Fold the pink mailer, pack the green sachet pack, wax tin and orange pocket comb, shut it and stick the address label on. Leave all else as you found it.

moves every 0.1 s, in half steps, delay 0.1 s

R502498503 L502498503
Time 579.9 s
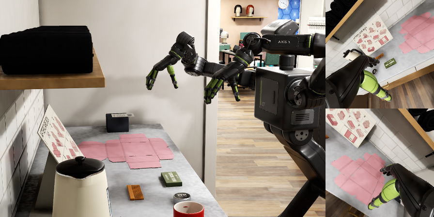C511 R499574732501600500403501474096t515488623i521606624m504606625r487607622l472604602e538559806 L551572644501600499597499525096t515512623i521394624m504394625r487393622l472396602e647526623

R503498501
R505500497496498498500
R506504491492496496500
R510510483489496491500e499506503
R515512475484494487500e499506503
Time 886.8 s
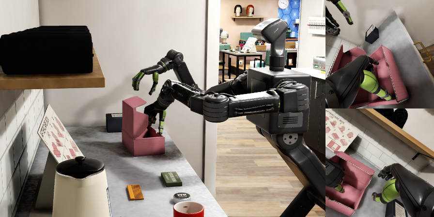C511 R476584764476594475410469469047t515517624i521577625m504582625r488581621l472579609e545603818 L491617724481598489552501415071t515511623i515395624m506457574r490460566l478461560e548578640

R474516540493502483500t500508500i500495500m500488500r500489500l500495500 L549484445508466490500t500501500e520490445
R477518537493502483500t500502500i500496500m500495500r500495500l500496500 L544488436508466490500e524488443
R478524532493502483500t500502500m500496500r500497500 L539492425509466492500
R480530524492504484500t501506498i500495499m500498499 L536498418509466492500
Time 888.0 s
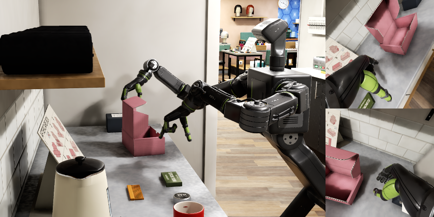C511 R462605779511590458402503480026t515527624i521567626m504568626r488568621l472570609e543602815 L510618672500600500597500476072t515512623i515395624m506457574r490460566l478461560e577579601

R491520504496504491500 L489524406500472500500
L489524406500472500500
R503496501 L489524406500472500500
L489524406500470500500
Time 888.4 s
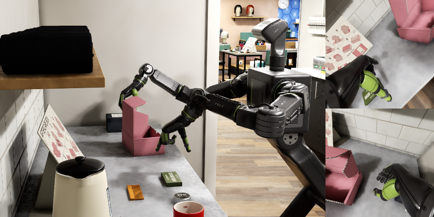C511 R460609780515588455402508482026t515527624i521567626m504568626r488568621l472570609e542602814 L507623654500600500600500494072t515512623i515395624m506457574r490460566l478461560e585581596

L489524406498470501500e533502485
L491522412498474501500e528500488
L494514446500484500500e514498493
L500504483
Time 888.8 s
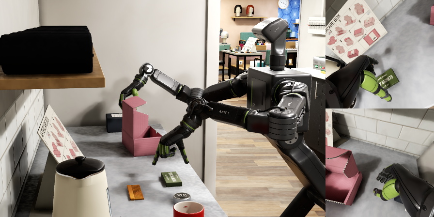C511 R460609780515588455402508482026t515527624i521567626m504568626r488568621l472570609e542602814 L505629632500600500598500517072t515512623i515395624m506457574r490460566l478461560e593582592

hold
hold
L501498502
hold
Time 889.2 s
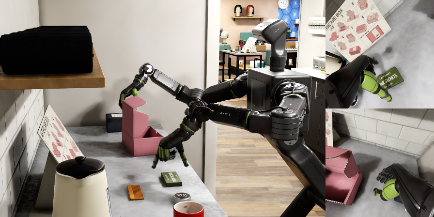C511 R460609780515588455402508482026t515527624i521567626m504568626r488568621l472570609e542602814 L505629631500600500598500518072t515512623i515395624m506457574r490460566l478461560e593582592

R504498499 L503498501
R506496501 L506498501
hold
hold
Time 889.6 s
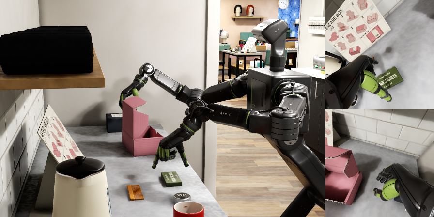C511 R460609780515588455402508482026t515527624i521567626m504568626r488568621l472570609e542602814 L505629631500600500598500518072t515512623i515395624m506457574r490460566l478461560e593582592

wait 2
Li501499500m499500508r500501502
Li503499500m499494527r499502518l502503509
Li505500500m498462546r496480547l500494534
Li503500500m502441539r497446551l496465547
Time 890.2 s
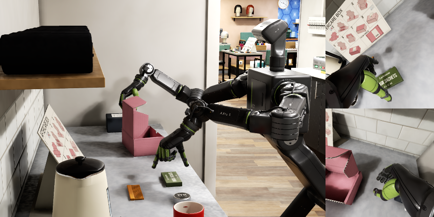C511 R460609780515588455402508482026t515527624i521567626m504568626r488568621l472570609e542602814 L505629631500600500598500518073t515512623i519393624m504455595r490462579l480464566e593582592

Li501502501m500452520r498442533l490437531
Lm498473503r501460507l492447508
Lm498489500r501480498l498473495
Lr500489498l501490495
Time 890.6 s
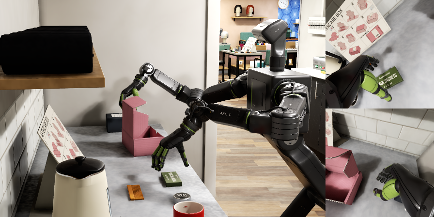C511 R460609780515588455402508482026t515527624i521567626m504568626r488568621l472570609e542602814 L505629631500600500598500518096t515512623i521394624m505398626r488402623l471403606e593582592

L504506499t500496501i500505501m499504499r500502499l501501501
L508530497t500491501m500504499r500504500l500501501
L511550495i500507501m500505500r500504500l501500500
L509550496t499494500i500506500m500506500r500504500l501502501
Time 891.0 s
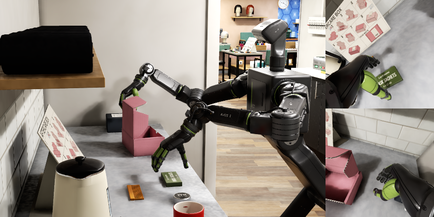C511 R460609780515588455402508482026t515527624i521567626m504568626r488568621l472570609e542602814 L506632631500600500598500518094t516508624i521398625m504399625r488399622l472401605e594583592

L505536497t499494500i500505500l500505502
L502516499t500494500i500505500m500505500r500504500
Lt500494500i500505500m500506500r500504500
Lt500494500i500505500m500506500r500504500l500507502
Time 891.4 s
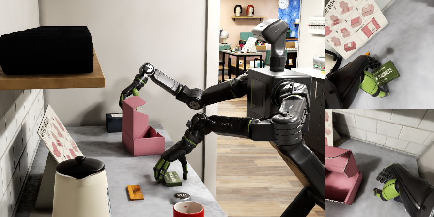C511 R460609780515588455402508482026t515527624i521567626m504568626r488568621l472570609e542602814 L507640630500600500598500518079t515499624i521406625m504405625r488403622l472405607e595586592

Lt500494500i500505500m500505500r500504500l500511502
L503498501t500494500i500505500m500505500r500504500
Lt500495500i500505500m500505500r500504500l500506500
Lt500495500i500505500m500505500r500505500l500505500
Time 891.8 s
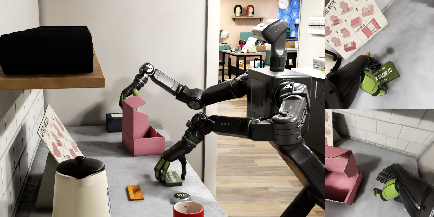C511 R460609780515588455402508482026t515527624i521567626m504568626r488568621l472570609e542602814 L507640630500600500598500518064t515492624i521412625m504412625r488409622l472416609e595586592

Lt500496500i500505500m500505500r499505500l500506500
Lt500496500i500505500m500505500r499505500l500506500
Lt500496500i500505500m500505500r500505500l500506500
Lt500499500i500501500m500500501r500508500l500498500
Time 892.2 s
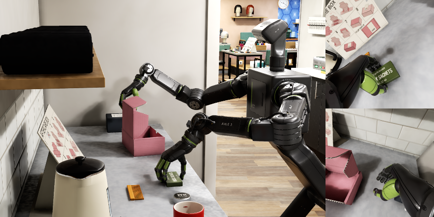C511 R460609780515588455402508482026t515527624i521567626m504568626r488568621l472570609e542602814 L507640630500600500598500518054t515487624i521419625m504418625r487416622l472424609e595586592

Lt500491500i500503500m500501500
Lt501484498i500506499m500502499r500502500
Lt501481497i500508499m500504499r500502500
Lt501481497i500510499m500506499l500501500
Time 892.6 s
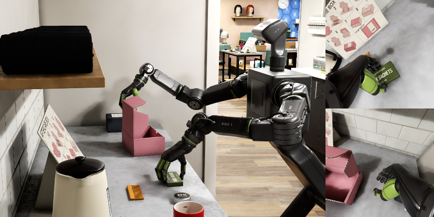C511 R460609780515588455402508482026t515527624i521567626m504568626r488568621l472570609e542602814 L507640630500600500598500518052t516486624i521419625m504419625r487419622l472422609e595586592

hold
Lt500483497r501503499
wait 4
L502494499
L502482499
L503464501
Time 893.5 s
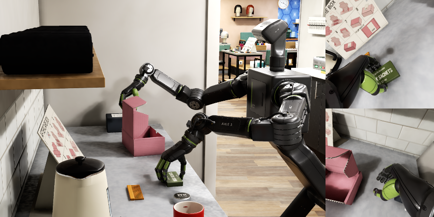C511 R460609780515588455402508482026t515527624i521567626m504568626r488568621l472570609e542602814 L507640630500600500598500518051t516485624i521419625m504419625r488419621l472422609e595585592

L503442501
L503440501
L503464501
hold
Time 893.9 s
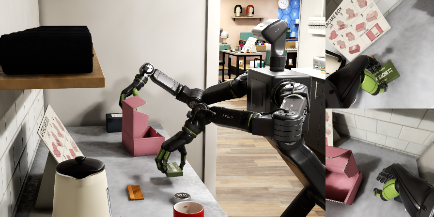C511 R460609780515588455402508482026t515527624i521567626m504568626r488568621l472570609e542602814 L507629630500600500598500518051t516485624i521419625m504419625r488419621l472422609e595582591

Lt499482497
hold
L505490514500498500500
L510472546500492500500
L514458573500486500500e453490520
